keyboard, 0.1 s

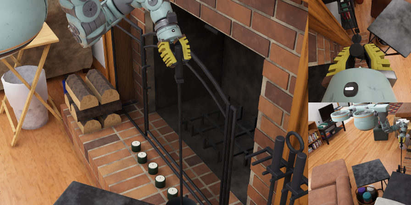R 55 557 1089, 30 72 -62, -90 1 -43, 17. Camera 1624, -1 54 84, 100 3 0

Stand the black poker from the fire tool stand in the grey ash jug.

> a11 f20 w2 l1 x11
